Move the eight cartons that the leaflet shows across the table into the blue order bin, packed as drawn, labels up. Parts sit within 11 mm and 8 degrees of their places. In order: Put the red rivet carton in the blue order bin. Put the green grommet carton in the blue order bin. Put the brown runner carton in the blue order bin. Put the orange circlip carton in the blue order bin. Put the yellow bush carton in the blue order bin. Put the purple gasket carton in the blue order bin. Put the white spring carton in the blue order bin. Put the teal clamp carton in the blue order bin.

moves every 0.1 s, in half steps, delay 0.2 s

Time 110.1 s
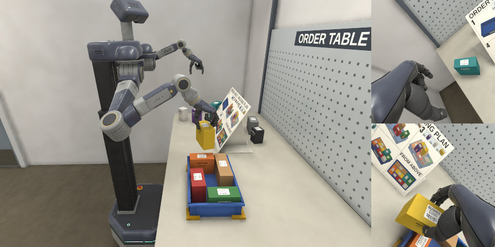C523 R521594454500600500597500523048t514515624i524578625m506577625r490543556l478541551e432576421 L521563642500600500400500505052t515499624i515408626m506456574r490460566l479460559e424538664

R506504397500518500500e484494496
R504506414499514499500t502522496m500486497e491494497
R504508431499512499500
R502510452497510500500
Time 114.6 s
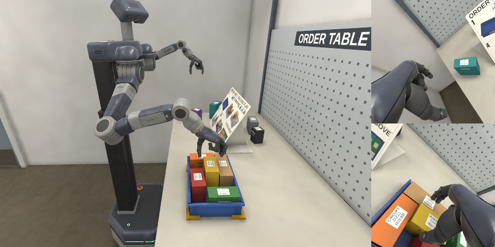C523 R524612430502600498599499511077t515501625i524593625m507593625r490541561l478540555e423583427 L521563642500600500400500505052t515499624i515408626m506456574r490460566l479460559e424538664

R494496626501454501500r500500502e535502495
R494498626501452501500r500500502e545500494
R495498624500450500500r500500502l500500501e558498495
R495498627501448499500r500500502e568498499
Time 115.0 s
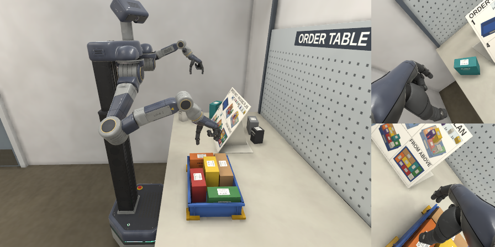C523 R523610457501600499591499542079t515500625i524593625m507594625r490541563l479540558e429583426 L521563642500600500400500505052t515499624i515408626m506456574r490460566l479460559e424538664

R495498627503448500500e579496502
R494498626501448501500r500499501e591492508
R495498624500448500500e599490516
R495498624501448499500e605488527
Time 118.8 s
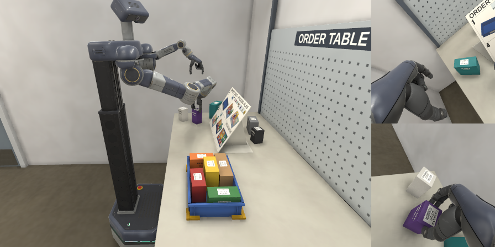C523 R518620589500600500441500580050t515513625i524578626m506578625r490540566l478539559e503567501 L521563642500600500400500505052t515499624i515408626m506456574r490460566l479460559e424538664

Rt502520496i499489498m500490497
R497498497t501520497i499490499r500500497l501500497
R499486496t501522496i499488498m500488498r500500497
R499472490r500500497l500500498
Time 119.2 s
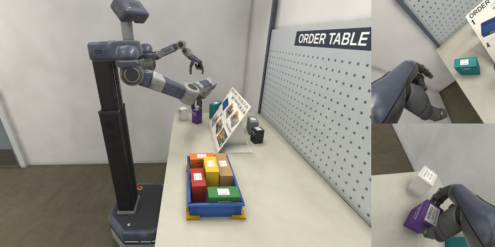C523 R518621589500600500440500580048t515514624i524577625m506577625r490540563l479540558e503567501 L521563642500600500400500505052t515499624i515408626m506456574r490460566l479460559e424538664

R497458477r500500497l500500498
R495454462500504500500e514488457
R494458441500508500500r500501497l500501498e511494435
R492466422500510500500e504504419
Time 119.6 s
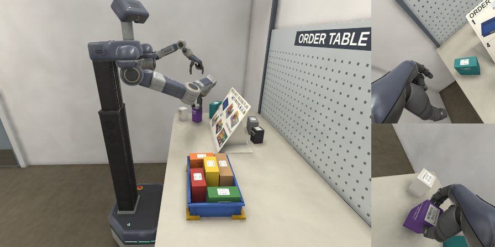C523 R518616586500600500440500580047t515514624i524576625m507576625r490540560l479540555e504566498 L521563642500600500400500505052t515499624i515408626m506456574r490460566l479460559e424538664

R494474412500510500500l500501498e496508412
R492482408500510500500
R494484415499508501500t502522496m499489497r499501499l500501498
R495488428499506501500
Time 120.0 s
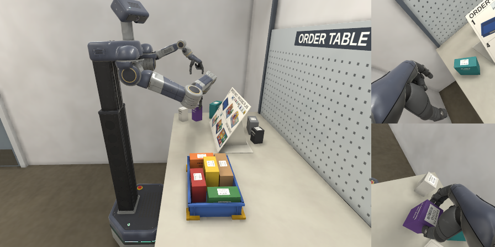C523 R517609571501600500446500584047t515514624i524576625m507576625r490541557l478541553e505567480 L521563642500600500400500505052t515499624i515408626m506456574r490460566l479460559e424538664

R495492445500504500500
R495494459500504500500r500502499
R497494477
hold
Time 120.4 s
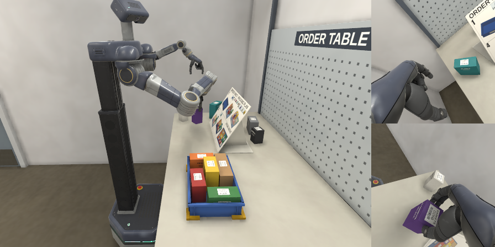C523 R517606555501600500451500587047t515514624i524576625m506576625r490542556l478542551e500570466 L521563642500600500400500505052t515499624i515408626m506456574r490460566l479460559e424538664

hold
hold
R497496480e496496484
R495494459500502500500e488498466
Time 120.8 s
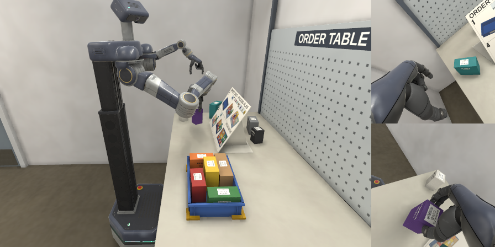C523 R517606552500600500452500588047t515514624i524576625m506576625r490543556l478542551e500570463 L521563642500600500400500505052t515499624i515408626m506456574r490460566l479460559e424538664

R494490441500506500500e477506452
R492488425500508500500e468508444
R492486408500510500500e457508432
R492486394500510500500e447508425
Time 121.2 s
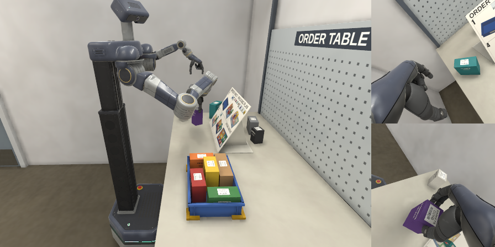C523 R516604545500600500454500589047t515514624i524576625m506576625r490543556l478542551e497571457 L521563642500600500400500505052t515499624i515408626m506456574r490460566l479460559e424538664

R492484386500512500500e439506426
R491482381500512503500e432504430
R491482381500514503500e427502437
R491482381500514500500e426500444
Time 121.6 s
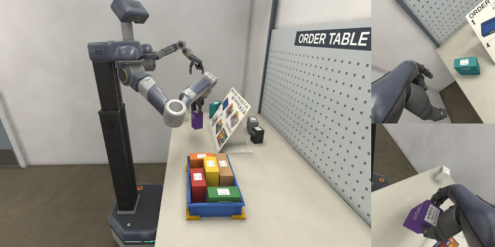C523 R515601522501600501461500592047t515514624i524576625m506576625r490543556l478542551e485573440 L521563642500600500400500505052t515499624i515408626m506456574r490460566l479460559e424538664

R492482380500514500500e427496451
R492482380499514501500e430492457
R492482380499514501500e435490464
R492482380499516501500e437474461
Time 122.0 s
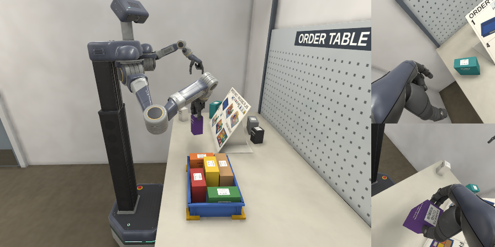C523 R513598496501600501472499596047t515514624i524576625m506576625r490543556l478542551e467573427 L521563642500600500400500505052t515499624i515408626m506456574r490460566l479460559e424538664

R492482380497516500500e439458460
R492482380499514499500t500522496e443442461
R492482380500512500500e449448469
R492482383500512500500e457446475
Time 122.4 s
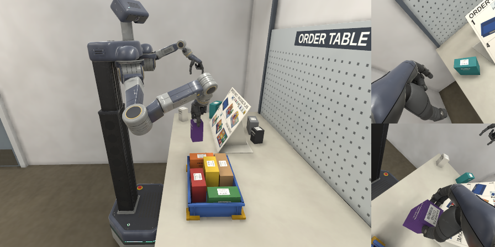C523 R512594469501600501484499599047t515514624i524576625m506576625r490543556l478542551e452568419 L521563642500600500400500505052t515499624i515408626m506456574r490460566l479460559e424538664

R492482391500512500500e466448480
R492486402499512501500e473448485
R494492418499508501500e484460490
R495500434499506499500e494476494
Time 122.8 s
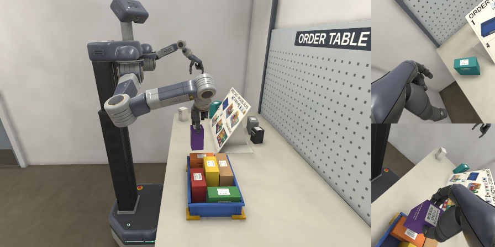C523 R510590444501600501493499600047t514514624i524576625m506576625r490543556l478542551e442556413 L521563642500600500400500505052t515499624i515408626m506456574r490460566l479460559e424538664

R495508456499504499500e496494499
R497514475
R499510490
hold
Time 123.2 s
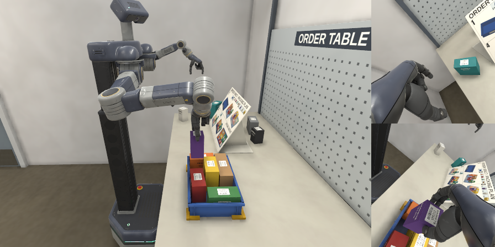C523 R510590429501600501498499600047t514514624i524576625m506576625r490543556l478542551e439551411 L521563642500600500400500505052t515499624i515408626m506456574r490460566l479460559e424538664

hold
hold
R497498500
hold
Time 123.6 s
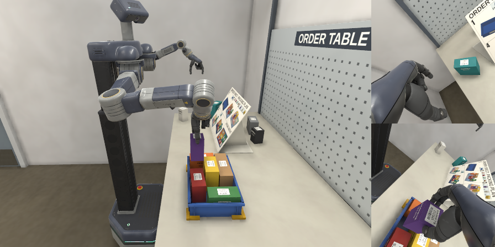C523 R510592427501600501498499600047t514514624i524576625m506576625r490543556l478542551e439551411 L521563642500600500400500505052t515499624i515408626m506456574r490460566l479460559e424538664

hold
R497498503
hold
Rt502522496
hold
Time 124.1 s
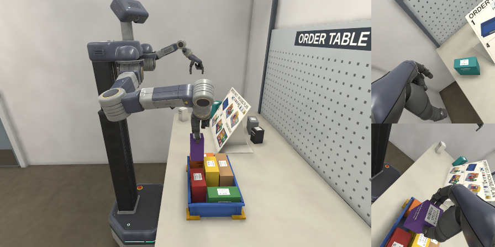C523 R509592427501600501498499600047t514514624i524576625m506576625r490543556l478542551e439551411 L521563642500600500400500505052t515499624i515408626m506456574r490460566l479460559e424538664

hold
R497504500500502500500
R496512501501504499500
R496520501501504499500
R497526500
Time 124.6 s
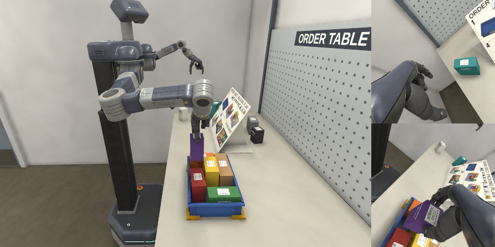C523 R509592427501600501499499600047t515514624i524576625m506576625r490543556l478542551e439552411 L521563642500600500400500505052t515499624i515408626m506456574r490460566l479460559e424538664

R497532500
R497540500
R497548500e499518504
R497552500e500520506
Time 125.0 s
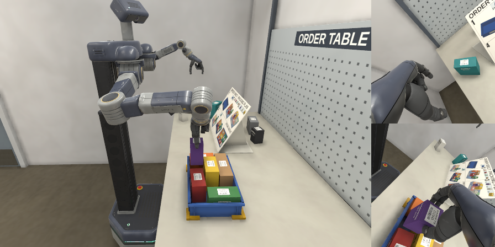C523 R509598427502600501501499600047t515514624i524576625m506576625r490543556l478542551e438555412 L521563642500600500400500505052t515499624i515408626m506456574r490460566l479460559e424538664

R497550500e503520506
R499548501e501520507
R499544501e503518506
R499536501
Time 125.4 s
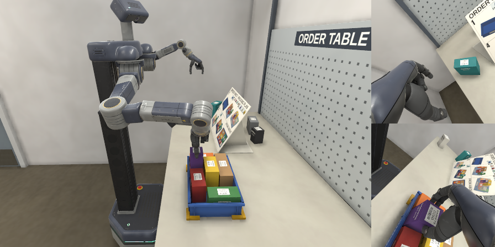C523 R509610427501600501501499600047t515514624i524576625m506576625r490543556l478542551e438560414 L521563642500600500400500505052t515499624i515408626m506456574r490460566l479460559e424538664

R497526500
R497518500
R497510500
hold
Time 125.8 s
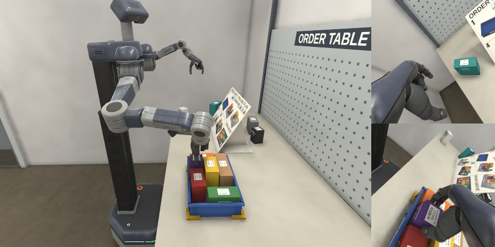C523 R509618428502600501501499600047t515514624i524576625m506576625r490543556l478542551e438564415 L521563642500600500400500505052t515499624i515408626m506456574r490460566l479460559e424538664

hold
hold
R499496501t501511499i500494500m500494499
Rt499500500i500499500m500499500
R497496500t500499500i500501500m500501500
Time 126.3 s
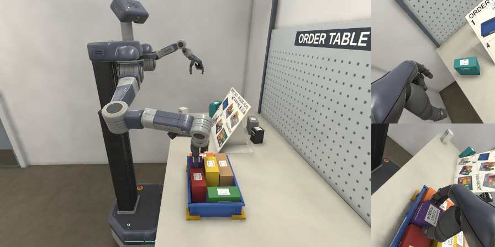C523 R509620428502600501501499600047t515514624i524576625m506576625r490543556l478542551e438564415 L521563642500600500400500505052t515499624i515408626m506456574r490460566l479460559e424538664

R497494500t500498500i500503500m500503500
R499484499t500498500i500504500m500504500
R499472501t500493500i500508500m500509500r500499502l500499501
R497462517500498500500t500488500i500514500m500514500r500496504l501497503
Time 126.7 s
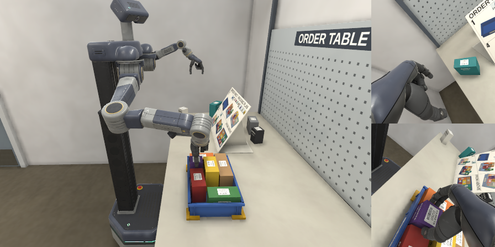C523 R509619428502600501501499600053t515511624i524579625m506579626r490543556l478542551e438564415 L521563642500600500400500505052t515499624i515408626m506456574r490460566l479460559e424538664

R495458537500496500500t500491500r500499505l501498505
R492468565500494500500r500499503e493494499
R489484591500492500500r500501504l500500502e496502501
R488494609500490500500l500500503e501512504
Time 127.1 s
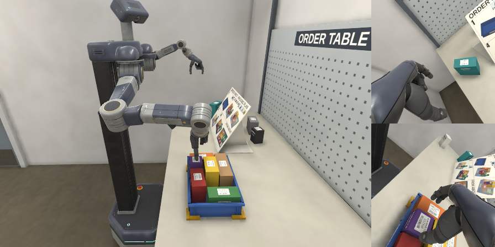C523 R509611433502600501499499600077t515501625i524593625m506593626r490541560l479539555e437562414 L521563642500600500400500505052t515499624i515408626m506456574r490460566l479460559e424538664

R488498620501490501500r500501503e511518506
R488500623501488501500r500500502e524518507
R487500622500486500500l500500502e534516508
R485500623501486499500r500499501e541514510
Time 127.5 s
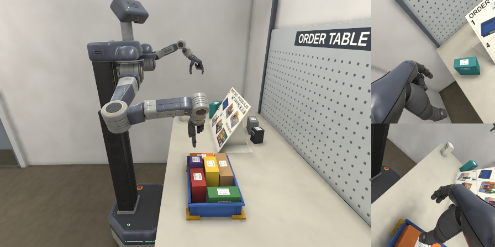C523 R506609458501600501491499600079t515500624i524593625m506593626r490542564l478539558e438564415 L521563642500600500400500505052t515499624i515408626m506456574r490460566l479460559e424538664

R485500623501488499500r500499501e554514514
R487498622500488500500r500499501l501500500e568514519
R488498623501486501500e579512525
R488500623503486500500e588510533
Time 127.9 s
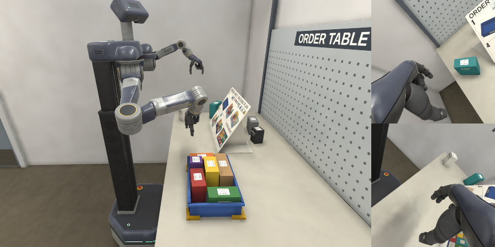C523 R504610485501600500481500598079t515500624i524593625m506593626r490540566l478539560e447567417 L521563642500600500400500505052t515499624i515408626m506456574r490460566l479460559e424538664

R488500620501486499500e592508543
R488500620500486500500e597508556
R487498622501486499500e598500566
R487500622501486499500
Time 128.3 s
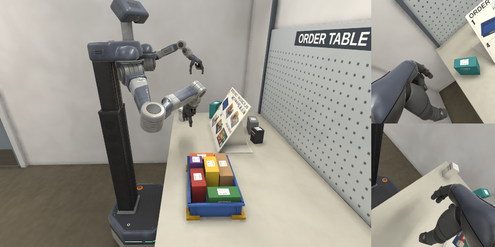C523 R501610513500600500470500595079t515500624i524593625m506593626r490540566l479539559e467569424 L521563642500600500400500505052t515499624i515408626m506456574r490460566l479460559e424538664

R488500620501486499500
R490498622501486499500e583496601
R490498622501486499500e574490607
R490500622501486499500e562490614
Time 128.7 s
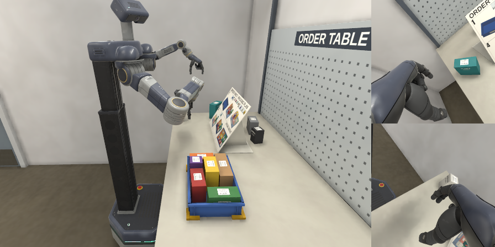C523 R498610540500600500459500591079t515500624i524593625m506593626r490540566l479539559e488569442 L521563642500600500400500505052t515499624i515408626m506456574r490460566l479460559e424538664

R488500620500486500500e549490618
R490498622503488500500e536488623
R491498620503488500500e524484621
R491498612501490499500
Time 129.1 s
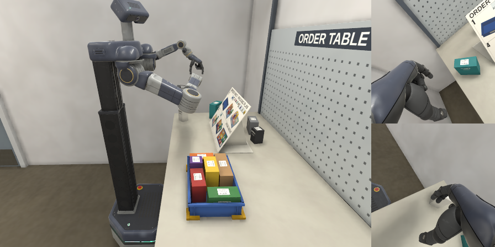C523 R496610568499600499449500586079t515500624i524593625m506593626r490540566l479539559e503567468 L521563642500600500400500505052t515499624i515408626m506456574r490460566l479460559e424538664

R492500602501492499500
R495506585501492499500
R495514565501494499500
R498520540e490498544
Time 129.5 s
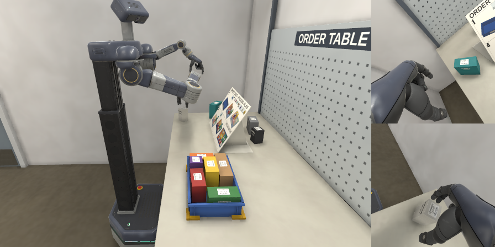C523 R493610593499600499443500582079t515500624i524593625m506593626r490540566l479539559e506564494 L521563642500600500400500505052t515499624i515408626m506456574r490460566l479460559e424538664

R500520520
R500512506501498499500
R499504499
R500500497
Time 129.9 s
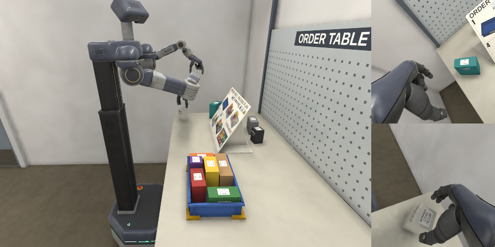C523 R493614601500600499441500581079t515500624i524593625m506593626r490540566l479539559e503563505 L521563642500600500400500505052t515499624i515408626m506456574r490460566l479460559e424538664

hold
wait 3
R499498496
hold
hold
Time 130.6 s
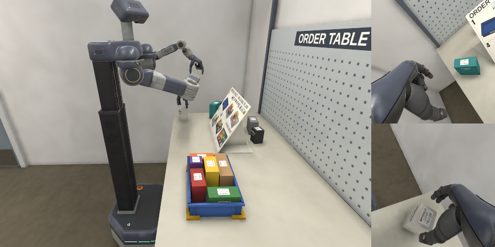C523 R493615601500600499440500580079t515500624i524593625m506593626r490540566l479539559e503564505 L521563642500600500400500505052t515499624i515408626m506456574r490460566l479460559e424538664

hold
R499510499503500500500t500508500i500492500m500492500
R499522499t500512500i500488500m500488500
R500528497t500511500i500488500m500488500
R497526497t500510500i500488500m500488500
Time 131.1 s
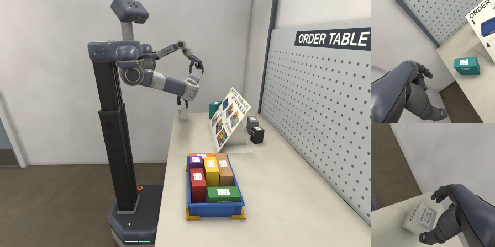C523 R493616601500600500440500580075t515502625i524591625m506591626r490540566l479539559e503564505 L521563642500600500400500505052t515499624i515408626m506456574r490460566l479460559e424538664

R497518497t500510500i500495500m500495500
R499510499t500498500i500499500m500499500
R499508499t501506499i499497499m500497498r500500499
R499508499t501514498i499492499m500492498r500500497l500500497
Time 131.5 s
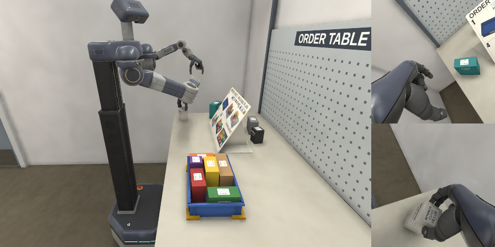C523 R493621601500600501440499580050t515513625i524578626m506578626r490540566l479539559e502567505 L521563642500600500400500505052t515499624i515408626m506456574r490460566l479460559e424538664

Rt502521497i499490499m500490498
R497496497r500500497
R497484497t501522496i499488498m500488497r500500497l501501498
R499466499l501501498
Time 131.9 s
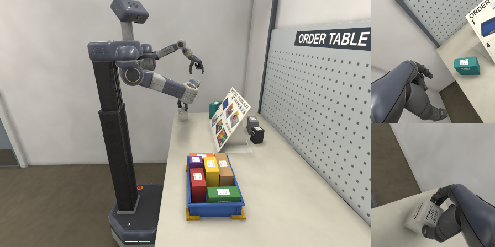C523 R493622601500600501440499580048t515514624i524577625m506577625r490540563l479539557e501568505 L521563642500600500400500505052t515499624i515408626m506456574r490460566l479460559e424538664

R499444499r500500497l501501498e513470498
R497426497l500500498e516460498
R499410496r500501497l500500498e516456501
R497400497e514450503
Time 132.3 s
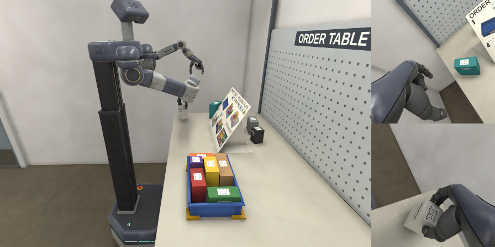C523 R493615601500600501440499580047t515514624i524576625m507577625r490540560l479540555e503565505 L521563642500600500400500505052t515499624i515408626m506456574r490460566l479460559e424538664

R497404497l500501498
R497414497r499501498
R497434497
R497452497
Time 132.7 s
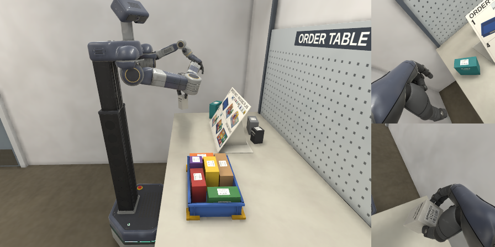C523 R494595601500600501441499580047t515514624i524576625m507577625r490541558l479541552e506554505 L521563642500600500400500505052t515499624i515408626m506456574r490460566l479460559e424538664

R497474497r500502499l500501499
R496490499
hold
hold
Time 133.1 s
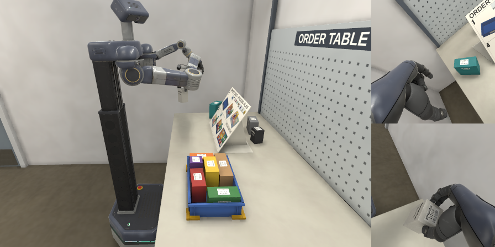C523 R493584600500600501440499580047t515514624i524576625m507577625r490542556l478542551e507550506 L521563642500600500400500505052t515499624i515408626m506456574r490460566l479460559e424538664

B500499499
B502493493
R499498496 B506481482
B510468470
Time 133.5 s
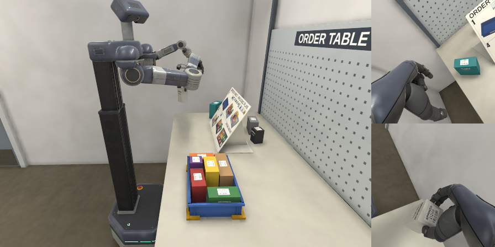C523 R493584600500600501441499580047t515514624i524576625m507577625r490543555l478542550e507549506 L521563642500600500400500505052t515499624i515408626m506456574r490460566l479460559e424538664

B513457460
B515449452
B516443447
B515442446
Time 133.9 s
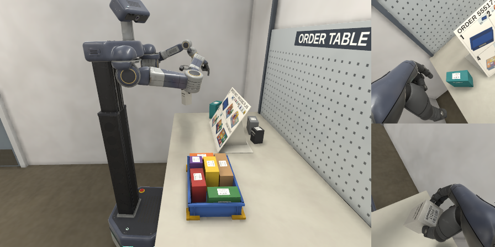C523 R502584581500600500448500585047t515514624i524576625m507577625r490543555l478542550e508550484 L533563620500600500401500514052t515499624i515408626m506456574r490460566l479460559e439537650

B515445448
B514451453
B512459461
B508469471
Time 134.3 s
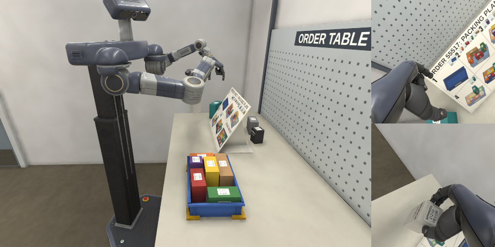C523 R514584540500600501462499593047t515514624i524576625m507577625r490543555l478542550e504549445 L551563573500600500405500530052t515499624i515408626m506456574r490460566l479460559e463538620

B505482483
hold
hold
hold
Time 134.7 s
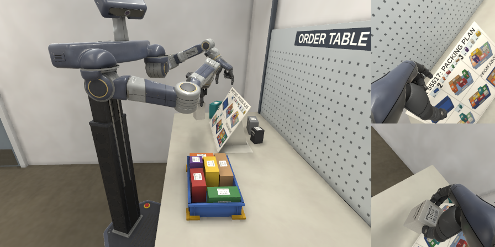C523 R518584516500600501471499596047t515514624i524576625m507577625r490543555l478542550e499549424 L558562545500600501408500538052t515499624i515408626m506456574r490460566l479460559e474538601

hold
hold
hold
Rt502522496m499489498
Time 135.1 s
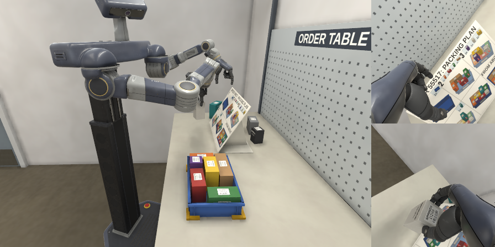C523 R518584519500600500471500596047t515514624i524576625m507577625r490543555l478542550e499549424 L558563549500600500408500538052t515499624i515408626m506456574r490460566l479460559e474538601

hold
hold
hold
R497498477
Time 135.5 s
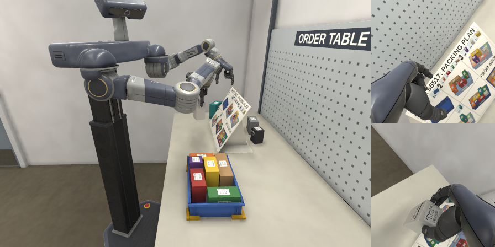C523 R518584517500600501471499596047t515514624i524576625m506577625r490543555l478542550e499550424 L558563547500600500408500538052t515499624i515408626m506456574r490460566l479460559e474538601

R495500453500502500500
R492500434500504500500
R489502419500504500500e484514428
R489502403500506500500e475514414
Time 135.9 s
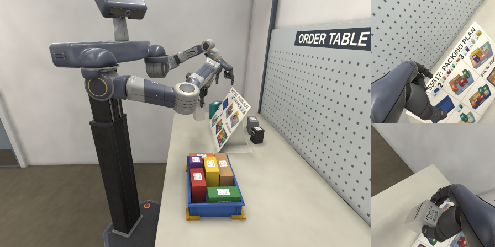C523 R518584513500600500472500596047t515514624i524576625m506576626r490543555l478542550e498551419 L558563547500600500408500538052t515499624i515408626m506456574r490460566l479460559e474538601

R489504388500506500500e464520406
R489504380500506500500e454522404
R490504376500508500500e445520407
R489504374500508500500e437516410
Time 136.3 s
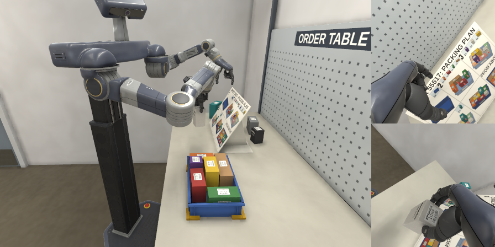C523 R516585492501600501476499597047t515514624i524576625m506576626r490543555l478542550e492555400 L558563547500600500408500538052t515499624i515408626m506456574r490460566l479460559e474538601

R489504374500508500500e431516419
R489504374499508501500e427516428
R489504374499508501500e426514438
R489504374499508501500e425512445
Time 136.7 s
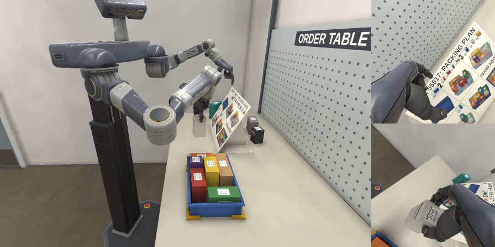C523 R514587464501600502482499598047t515514624i524576625m506576626r490543555l478542550e478559380 L558563547500600500408500538052t515499624i515408626m506456574r490460566l479460559e474538601

R490504373499508499500e426508453
R490504373499508499500e428506460
R489504374499508501500e433504468
R489506374499508501500e440500475
